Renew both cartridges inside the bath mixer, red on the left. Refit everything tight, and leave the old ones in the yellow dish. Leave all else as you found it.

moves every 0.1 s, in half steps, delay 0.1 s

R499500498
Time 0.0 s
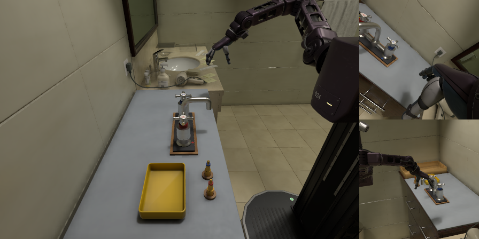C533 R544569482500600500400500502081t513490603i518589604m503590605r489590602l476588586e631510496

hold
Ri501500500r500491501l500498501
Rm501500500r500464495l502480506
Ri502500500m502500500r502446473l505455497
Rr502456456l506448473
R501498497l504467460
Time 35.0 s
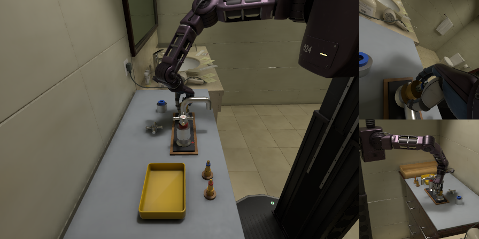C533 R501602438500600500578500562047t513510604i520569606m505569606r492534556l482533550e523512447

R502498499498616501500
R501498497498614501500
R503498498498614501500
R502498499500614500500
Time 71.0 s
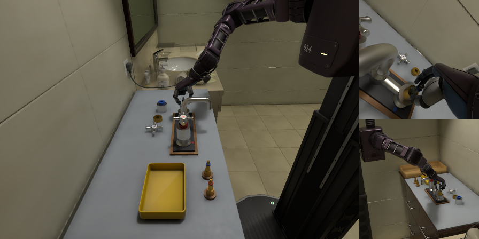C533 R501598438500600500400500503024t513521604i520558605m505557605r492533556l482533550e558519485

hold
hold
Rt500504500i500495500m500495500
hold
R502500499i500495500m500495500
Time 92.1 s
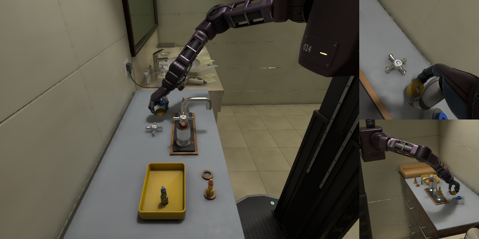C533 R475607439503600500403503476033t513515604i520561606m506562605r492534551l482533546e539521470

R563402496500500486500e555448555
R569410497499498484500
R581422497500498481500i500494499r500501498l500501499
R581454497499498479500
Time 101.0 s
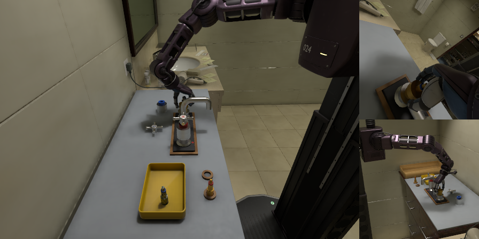C533 R501601438500600500589501545046t512510605i520568605m505569605r492534555l482533550e523510446

R502498499502384499500
R502498499500384500500
R503498498500386500500
R502498499500384500500e522500555
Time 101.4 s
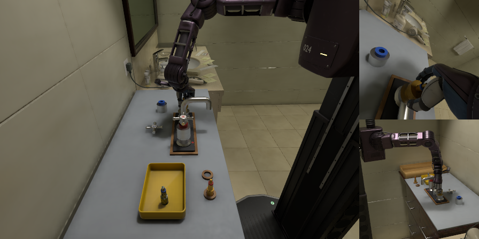C533 R501601438500600500531500595046t512510605i520568605m505569605r492534555l482533550e522504444

R501498497501386502500e530508568
R501498497499386503500e540508579
R501500497498386501500e549512583
R502498499498386501500e562514593
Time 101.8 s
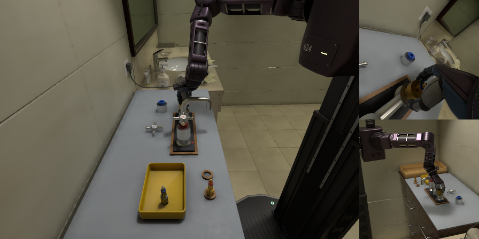C533 R501601438501600500454500589046t512510605i520568605m505569605r492534555l482533550e527505456

R502500499498384501500
R502498499498386501500
R502500499499402503500
R501498502501418502500e614564589
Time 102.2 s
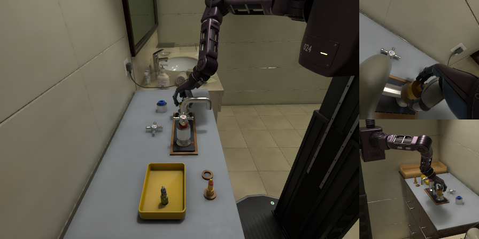C533 R501601438501600500405501531046t512510605i520568605m505569605r492534555l482533550e539506472

R499496510501428502500e594548564
R500498507498420501500e557512535
R500500500497406499500
R497498499498422501500e496470500
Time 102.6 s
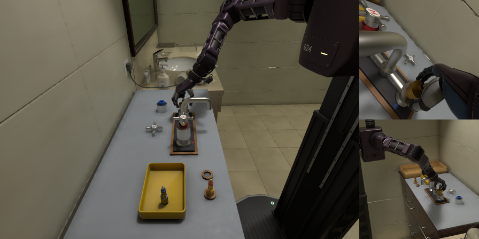C533 R502601438501600501403501476046t512510605i520568605m505569605r492534555l482533550e556515485

R494496501499458503500
hold
hold
hold
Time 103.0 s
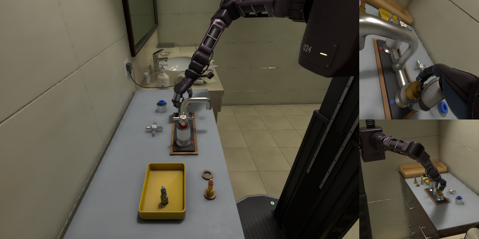C533 R501600438500600501418500443046t512510605i520568605m505569605r492534555l482533550e555511485

hold
R502500499500500500500
Rt500505500i500495500m500495500
R502500499500502500500
R500500500500504500500t500505500i500495500m500495500e510510505
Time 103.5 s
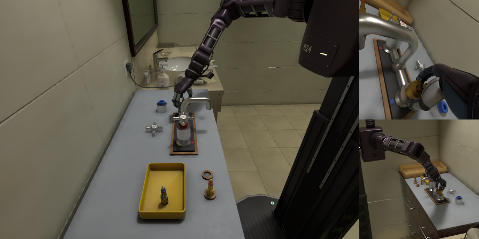C533 R501600438500600500418500443045t512511605i520568605m505568606r492534555l482533550e555511485

R501500497500506500500t500504500i500495500m500495500e513516506
R501500497500512500500t500504500i500498500m500495500e517518508
R501500497500520500500t500500499i500499500m500499500
R502500499500544500500t501509498i500496499m500497498r500500499
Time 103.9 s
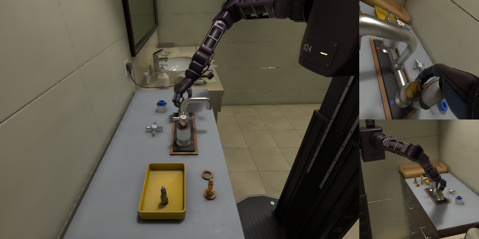C533 R501601438500600500414500449035t512515605i520563606m505563606r492534555l482533550e557513486

R502500499500578500500t502516497i499492499m500493498r500500497l500500498
R502498499500604500500t503516497m500492497
R501498497501616502500t503517497i499491499m500491498
R501498497501616502500t503518496i499489498m499490497r500500498l501500498e451534462
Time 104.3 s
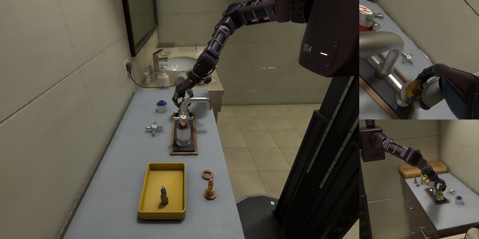C533 R501601438501600500401501490033t512517604i520563606m505563605r492534553l482533548e559520486

R501498497501612502500t503519495r500500498
R501500494500602500500r500500498l501500498e418492440
R501500494500584500500m500491497r500500498l500500498e402448429
R501498497502568499500e403426424
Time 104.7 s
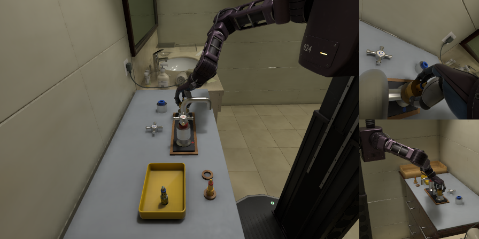C533 R501601438500600499425501566032t512518604i521563606m505562605r492534551l483533546e548525477

R500498500503562498500m500490497r500500498l500500498e425442429
R500498500503570498500e439454432
R500498500502590499500e445464426
R500498500502608499500i498489497r499501499l500501499e452472426
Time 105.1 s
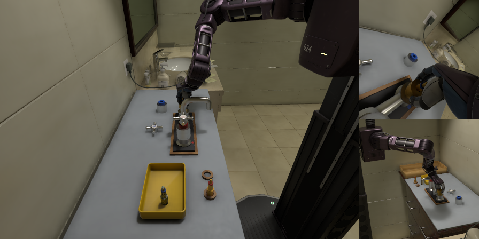C533 R501601438500600500462500592032t512517604i521563606m505562605r492534549l482533544e533513464

R500498500502616499500e462484432
R500498500502616499500e473496449
R502498499500616500500e482500459
R502498499500616500500t503520495m500492498r500501499l500501500e489510474
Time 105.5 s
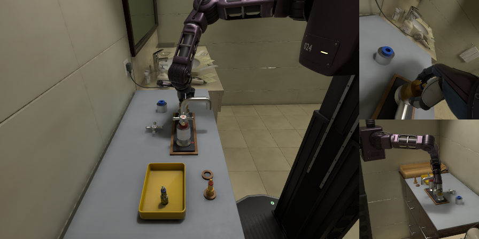C533 R501601438500600500528500596032t513516604i520562605m505561605r491534548l482534543e525510451

R502498499500618500500e493508481
R502498499502618499500e495514489
R502498499500616500500e502514503
R502498499500614500500
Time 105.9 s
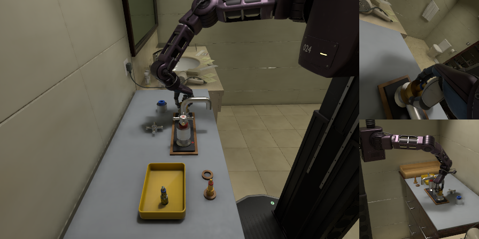C533 R501601438500600500592500539032t513517604i520562605m505561605r491535547l482535543e523512447

R503498501501616502500
R503498501500616500500
R503498501500616500500
R503498501500616500500e551506579
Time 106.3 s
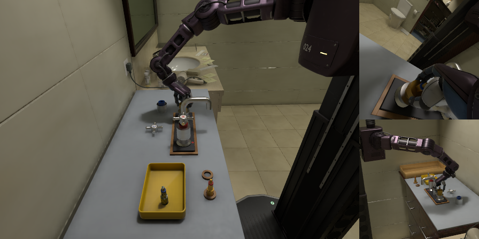C533 R501601438500600500593500462032t513517604i520562605m505561605r491535547l482535543e526515453

R504498500501616502500e563510590
R504498500499616503500
R503498498498616501500
R503498498498618501500e574494574
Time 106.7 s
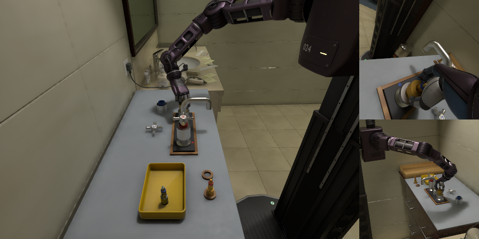C533 R501601438500600501539501408032t512517604i520562605m504561605r491535547l482535543e537516469

R503498498501616502500
R503496498499596503500e561494549
R503496498497554502500
R503496498498520501500
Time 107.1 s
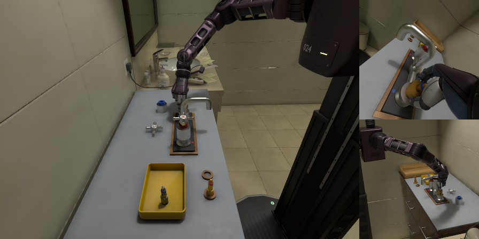C533 R501601438501600500470501405032t512517604i520562605m504562605r491535547l482535543e550514481

hold
R502498496
R502498496499498503500t502513498i499493499m501494498r500501499
R503498498501496502500t501505499i500497499m500498499r500501500
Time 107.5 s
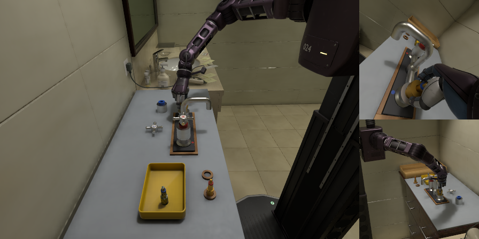C533 R501601438501600500466500406033t512517604i520562605m505562605r491535547l482535543e552514482

R503498498501494502500t500499500i500501500m500501500r500499500
R502498496500484500500t500497500i500503500m500503500r500499500
R502498496500470500500t500495500i500505500m500505500
R502498499500438500500t500494500i500506500m500506500r500499502l500499503
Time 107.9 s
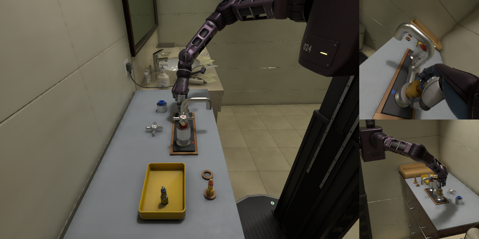C533 R501601438500600500473500404038t512514604i520564605m505564605r492535547l482535543e551514482

R500498500500408500500t500496500i500503500m500504500r500499505
R499500498500390500500
R500500496500384500500t501500500l501498503
R501500497502382499500r500500502
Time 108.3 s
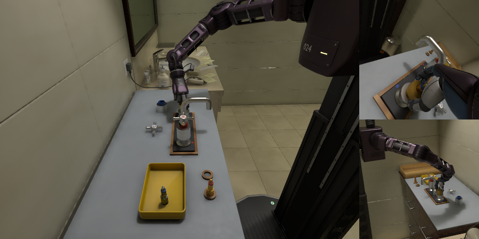C533 R501601438500600500533500406047t512510604i520568605m505569605r492534552l482534546e544518475

R501498497502384499500l501499502
R502498496503384501500r500500502e438482419
R501498497503382501500l500500501e433460407
R500496500503382501500r500500502l500500501e443454413
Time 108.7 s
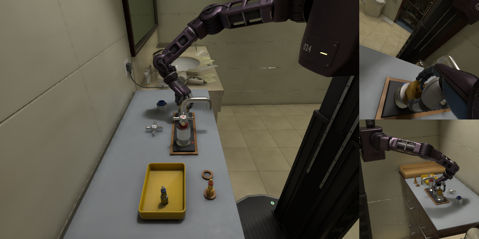C533 R501601438500600499590500457046t513510604i520568605m505569605r492534554l483532548e532520461

R500496500502384499500
R503498501502382499500e478470453
R501498502503382501500l500501501
R500498500501384502500
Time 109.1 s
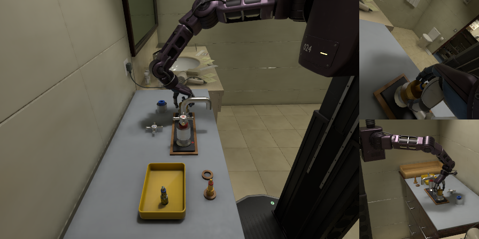C533 R501601438500600500594500534046t513510604i520568605m505569605r492534555l482532549e524513447

R502498499501384502500
R503498498500384500500
R502498499500384500500e504474510
R501498497500384500500e512486530
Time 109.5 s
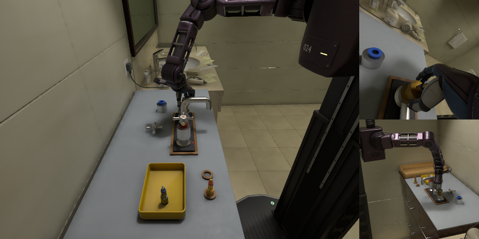C533 R501601438500600500550500586046t513510604i520568605m505569605r492534555l482533550e522506444

R501498497501386502500e520496547
R501498497501386502500
R502500499501386502500
R502498499500386500500
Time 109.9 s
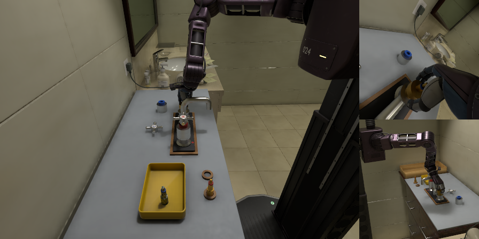C533 R501601438501600500474500597046t513510604i520568605m505569605r492534555l482533550e525504451

R502498499498384501500
R502498499498384501500
R503500498498388501500
R502500499498404501500
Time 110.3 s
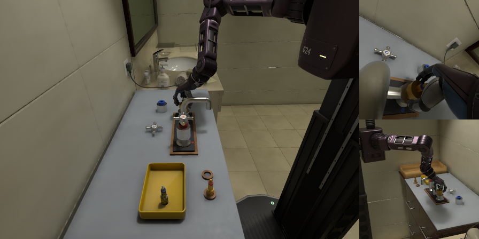C533 R501601438501600500413501550046t513510604i520568605m505569605r492534555l482533550e536506468

R500498500499420503500
R499498503499434503500e599560568
R500498507501434502500e580542549
R500500507500424500500e544510525
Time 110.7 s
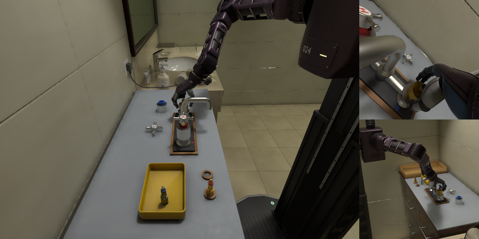C533 R501601437501600500401501488046t513510604i520568605m505569605r492534555l482533550e552514483

R498502501499414498500
R496498500498434501500e496474500
hold
R500500500498494501500
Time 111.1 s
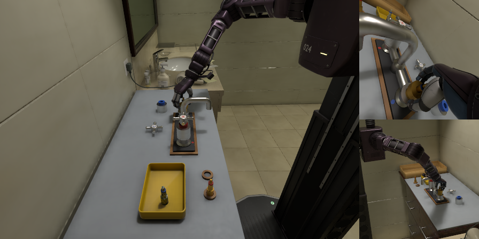C533 R501601438500600501417500444046t513510604i520568605m505569605r492534555l482533550e556512485

R502500499
R502500499500500500500
hold
Rt500506500i500495500m501495500
R501498497500504500500
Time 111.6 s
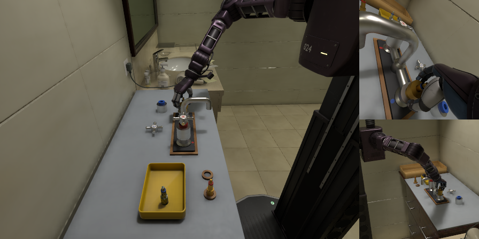C533 R501601438500600500418500443046t513510604i520568605m505569605r492534555l482533550e556512485

Ri500495500m500495500
R502500499500506500500t500504500i500496500m500495500
R501500497500508500500t500499500i500496500m500495500e513516506
R501500497500518500500t500501500i500499500m500499500e522526510
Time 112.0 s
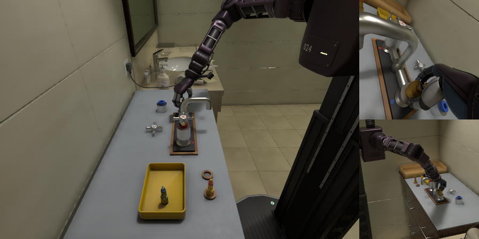C533 R501601438500600500416500445036t513514604i520563605m505564605r492534555l482533550e557513485

R503500498502538499500t501510499i499497500m500496499r500500499l500500499
R503500501502572499500t502519496i499494499m500493497r500500497l500500498
R501500502501600502500t502521495i499491498m499490496
R500498500499614503500t502520495i499488498m499487496l501500498
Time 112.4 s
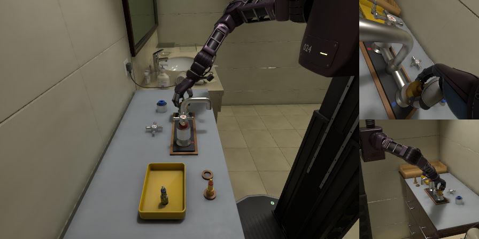C533 R501601438501600500405501468033t513517604i520562605m506563606r492534554l482533549e560519486

R500498500499610503500t501519495r500500498l501501498e458534467
R500498500501594502500r500500498
R502498499503578501500r500500498l500500498
R502500496502568499500e440494457
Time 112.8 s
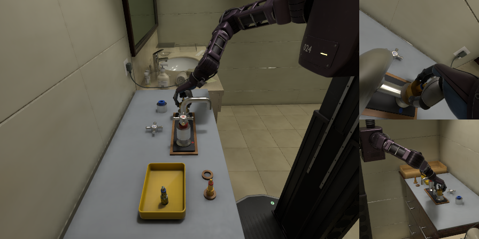C533 R501601438500600499408500539032t513517604i520561605m505562605r492534552l483534547e554526481

R502502496499566498500t500521495r500500498l500500498e413446443
R503500498502564499500e404420432
R503498501502562499500e419430430
R504498502502566499500t502520495r500501498l500501498e437448433
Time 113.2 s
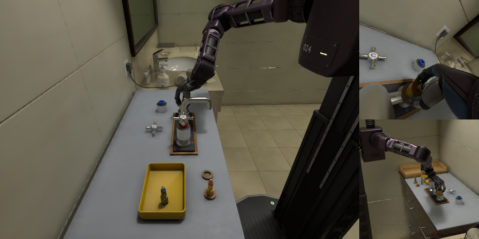C533 R501601438499600499434500575032t512517604i520561606m505563605r492534549l482534545e540519471

R504498502502584499500e444460429
R503500501502602499500e451476425
R504498500502612499500e462486434
R504500500499616498500r499501499e473496449
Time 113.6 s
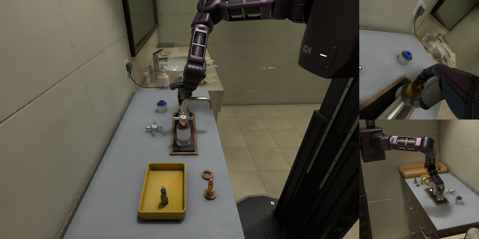C533 R501601438499600500483500599032t513517604i520561606m505562605r492535548l482535543e528511457

R504500500499618498500e478504457
R503498498500616500500e486506466
R505498497500616500500e489508474
R505500497500616500500e497510488
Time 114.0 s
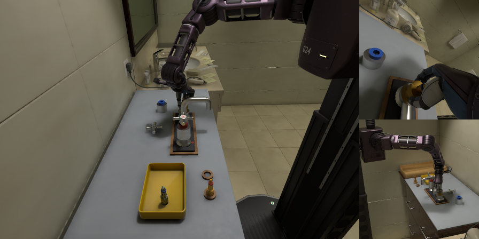C533 R501601439500600500558500581032t513516604i520560606m505562605r491535547l482535543e524511448

R505500497500616500500e500516500
R503498498498616501500
R502498496498616501500
R502500496497614499500
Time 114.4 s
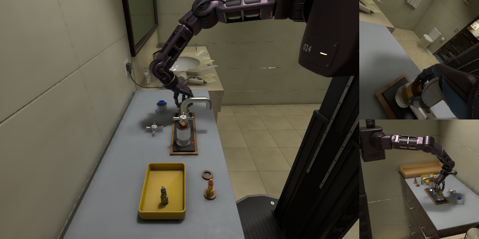C533 R501601439499600501599500516032t513516604i520560606m505562605r491535547l482535543e524513448

R502500496497614499500
R502500496500616500500
R502500496500616500500e560510585
R501498497500614500500
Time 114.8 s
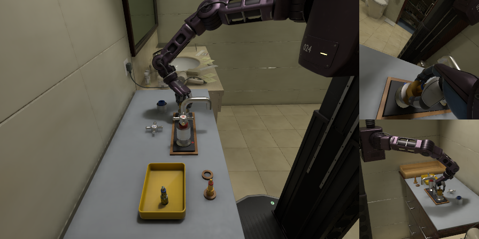C533 R501601438500600500586500450032t513516604i520560606m505562605r491535547l482535543e530516459

R499498498498616501500t502521494m500490497r500501500
R501500497499616503500e572492575
R499500498501616502500
R500498500498606501500e567492555
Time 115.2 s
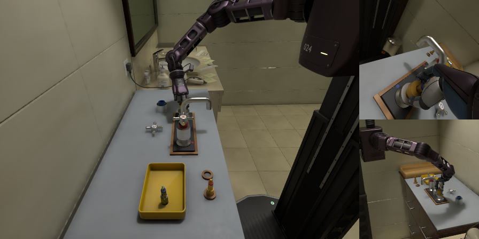C533 R501601438500600501516501401032t513516604i521560606m505562605r491536547l482535543e543515475

R500498500498568501500
R501498497498528501500
hold
hold
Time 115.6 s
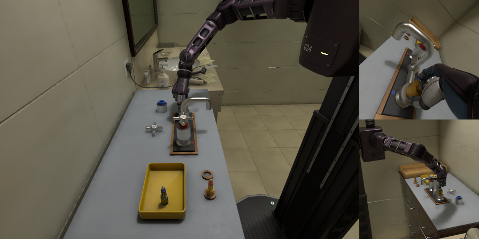C533 R501601438500600500466500406032t513517604i521561606m506562605r491536547l482535543e551514482

R500498500501498502500t501515497i499493498m500492498
R500498500501494502500t500504500i500498500m500498500
R502498499500482500500t500499500i500501500m500501500
R501500497500466500500t500497500i500503500m500503500
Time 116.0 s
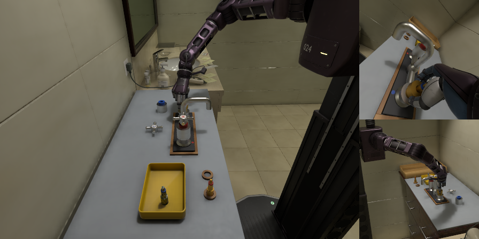C533 R501601438499600500468500405033t514516604i521561606m506563606r491536547l482535543e551514482

R502500499502436499500t499495500i500506500m500505500
R501500497502406499500t499493500i499508500m500507500r500500501l501498502
R501500497502390499500t499496500i499505500m500504500r500498505l500498504
R501500497500384500500i499502500r500499504l500499503
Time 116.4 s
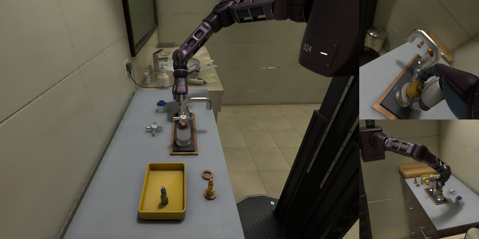C533 R501601438500600500507500400044t513511604i521567606m506568606r491536547l482534543e546517477

R501498497500382500500r500498504l500500502
R502498496502382499500t500501500m500499499r500498503l500500501
R502500496502382499500r500499503l500500501e437486414
R503500498502382499500i500499500l500500501e436464408
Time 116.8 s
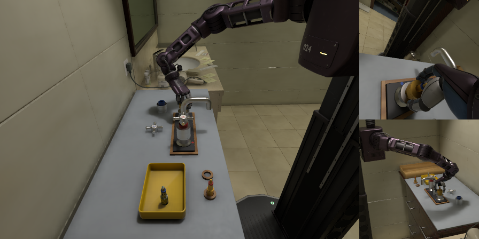C533 R501601438499600499575500434047t513509604i520569606m506569606r492533552l482533547e534521464

R500496500503382501500l501500501e443456413
R501496502503384501500r500500501l501500501
R503498501503382501500r500500501l501500501
R503498501503382501500l500500501
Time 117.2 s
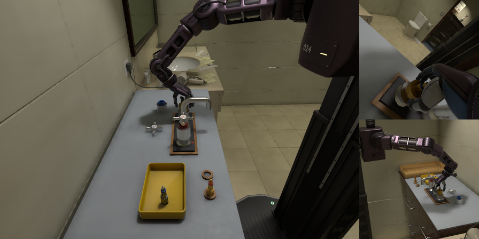C533 R501601438500600499600501507046t513510604i520569606m506568605r492533554l482533548e524514449

R502498499503384501500l500500502
R502498499503384501500
R502498499502384499500
R502498499500384500500e504480514
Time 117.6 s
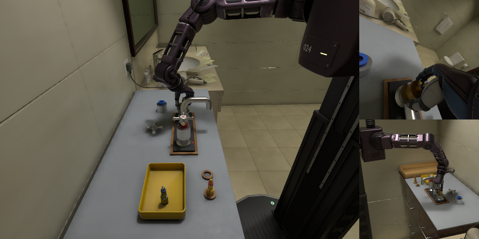C533 R501601438500600500565500576046t513510604i520569606m506568605r492533555l482533550e522508444

R503498498500386500500e514490534
R503500498500384500500
R502500499501384502500
R499496498499386503500
